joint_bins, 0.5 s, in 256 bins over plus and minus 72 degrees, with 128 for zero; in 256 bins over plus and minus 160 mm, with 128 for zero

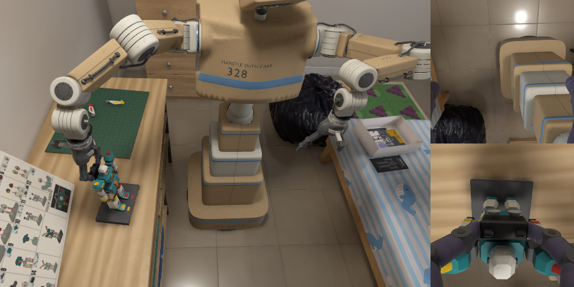R joints 125 13 132 76 44 44 3, 418 -536 1015, -1 -3 -100, -99 15 1, 40, tips 0 -27 145, 0 30 146. L joints 114 32 -100 117 -84 19 -96, 346 220 1026, 0 0 -100, 0 -100 0, 126, tips 0 75 146, 0 -74 147. Torso joints 529. Base. Camera 905 -231 1784, -61 9 -79, 6 100 7

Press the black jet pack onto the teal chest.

125 116 124 134 123 123 129 51 128 128 128 128 128 128 128 128 128 128 128 128 128 255 128 128 128 128 128 128 128 128 128 128
